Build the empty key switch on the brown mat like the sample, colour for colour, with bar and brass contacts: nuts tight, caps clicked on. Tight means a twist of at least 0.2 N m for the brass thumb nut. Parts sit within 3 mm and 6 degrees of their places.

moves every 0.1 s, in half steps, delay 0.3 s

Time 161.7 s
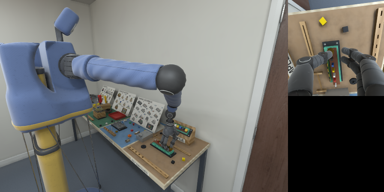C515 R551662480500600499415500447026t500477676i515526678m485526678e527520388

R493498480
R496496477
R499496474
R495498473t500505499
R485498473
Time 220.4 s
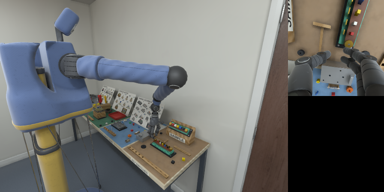C515 R527665524499600500435500424031t500473676i515528678m485525678e543524431

R466494485i500501501
R486494478i500502501
R506498482
R519498497e500492497
R524498506e501496504
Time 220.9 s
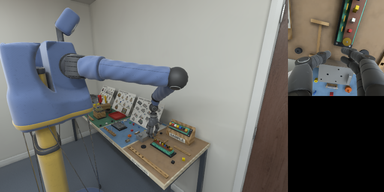C515 R523665523500600500436500423029t500473676i515524678m485525678e543525432

R528500508e501498502
R521502503
R516502497
Ri500498500
Ri500502501
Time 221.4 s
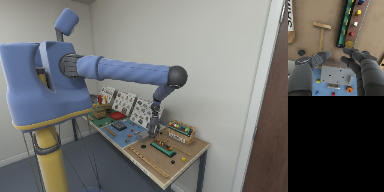C515 R527665525499600500435500424032t500473676i515529679m485525678e543524432

hold
Ri500506502
R494494502
R489484512i500507502
R489478502500496500500i500507502
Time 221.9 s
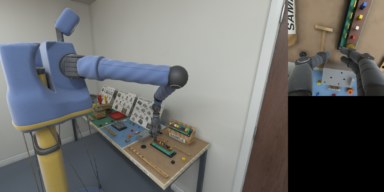C515 R529665524500600500436500423028t500473676i515521677m485525678e543524432

R492478470500490500500i500502500
R496488446500486500500i500499499
R496504437500484500500
R497516450500488500500
R497518479500498500500i500499500
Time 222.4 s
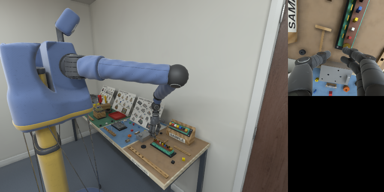C515 R528661520500600500440500420031t500473676i515528679m485525678e543522429

R499512498
R498504504500504500500
R497498503500504500500
hold
hold
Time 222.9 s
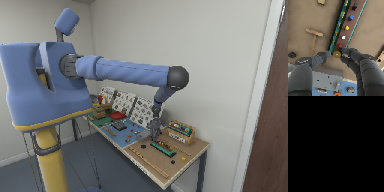C515 R528665512500600500444500417030t500473676i515526678m485525678e541523421

hold
hold
Rt500505500i500495500m500495500
hold
Rt500505500i500495500m500495500
Rt500505500i500495500m500495500
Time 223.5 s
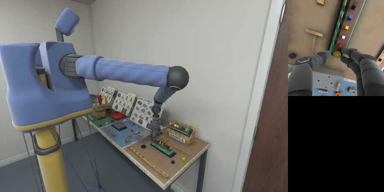C515 R528665512500600500443500418030t500473676i515526678m485525678e541523420

Rt500505500i500495500m500495500
Rt500505500i500495500m500499500
Rt500501500i500499500m500498499
Rt500507497i500494498m500492497
R497498500t500514494i500489495m500487495
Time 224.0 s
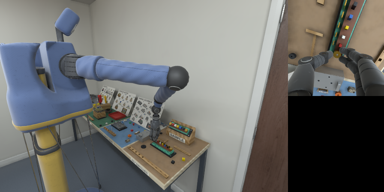C515 R527665512500600500443500418016t500480677i515519678m485520679e541523420

Rt500515493i500488495m500486495
R497498500499514498500
R497496500499536498500t500514494e500500497
R497496500500548500500
R497498500500554500500
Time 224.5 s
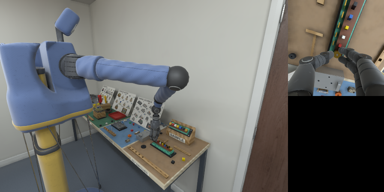C515 R528665512500600500443500418012t500483676i515516677m485518678e541523420

R497498500500554500500
R496498498500554500500t500515494i500488496m500485495e498504491
R497498500500542500500t500518493i500487495m500483494
R496498501t500520491i500486494m500482493
R496498501500504500500
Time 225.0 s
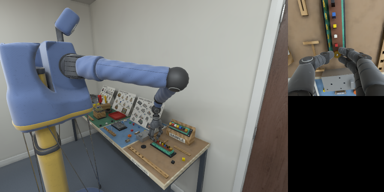C515 R528665512500600500411500454011t500483676i515516677m485518678e540525419

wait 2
Rt500510496i500493498m500491497
Rt500499500i500500501m500499500
Rt500499500i500502500m500501500
Rt500498500i500503500m500503500
Rt500497500i500504500m500504500
Rt500493500i500508500m500507500
